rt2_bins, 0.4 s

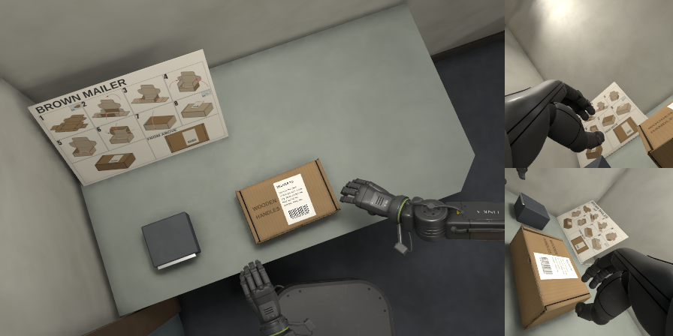R 440 22 918, 17 28 -94, 49 81 33, 28, tips 9 18 103, 19 59 106, 3 59 105, -11 59 102, -23 61 92. L 300 260 924, 78 24 -58, -55 -17 -82, 26, tips 13 -20 104, 17 -59 105, 3 -59 105, -10 -59 102, -23 -61 92. Base. Camera 321 278 2092, 18 -2 -98, -8 -100 1

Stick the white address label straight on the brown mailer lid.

0 132 92 145 130 127 123 169 129 129 128 127 128 128 128 128 128 128 128 128 128 128 128 128 128 128 128 128 128 173 128 128 128 128 128 128 128 128 128 128 128 128 128 128 128 128 128 128
